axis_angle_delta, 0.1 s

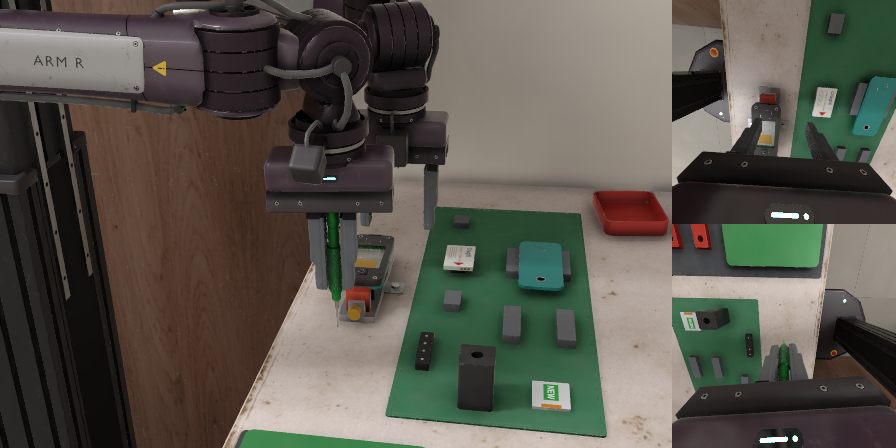R 301 -147 108, 0 0 -100, -99 -11 0, 13. L 331 57 77, 0 0 -100, 100 1 0, 62. Base. Camera 464 -847 496, -20 88 -42, 98 21 -4

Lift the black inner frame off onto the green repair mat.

right position: 0.0 0.0 0.0; rotation: 0.06 0.12 -0.99 0.3; gripper: 0.0
left position: -2.3 -2.6 -0.4; rotation: -0.93 0.34 0.09 0.2
